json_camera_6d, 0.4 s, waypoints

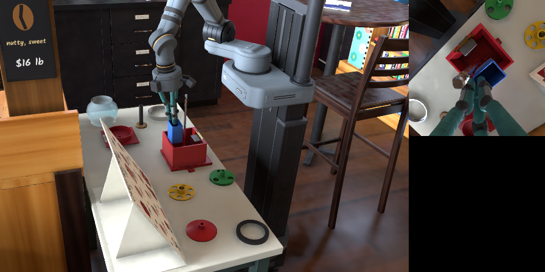R -112 -59 1603, 8 84 54, 36 48 -80, 7. Camera 920, 6 -86 -50
{"arm": {"position": [-0.112, -0.059, 1.603], "rotation": [0.928, -0.260, 0.266, 0.364, 0.479, -0.799], "gripper": 0.007}}

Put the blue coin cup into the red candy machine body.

{"arm": {"position": [-0.116, -0.012, 1.631], "rotation": [0.928, -0.259, 0.267, 0.363, 0.478, -0.800], "gripper": 0.000}}
